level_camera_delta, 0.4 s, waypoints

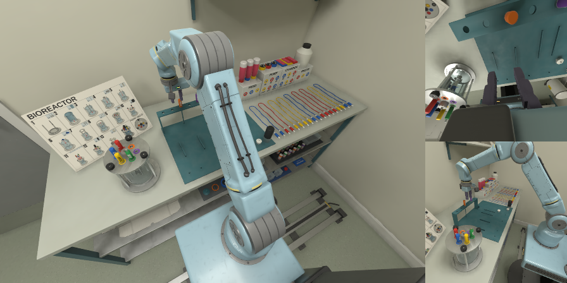R -175 468 622, 0 100 1, 90 0 43, 28. Base. Camera 710, 0 78 63, 100 0 0

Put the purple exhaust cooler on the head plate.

R584523611500498500500 B500500500
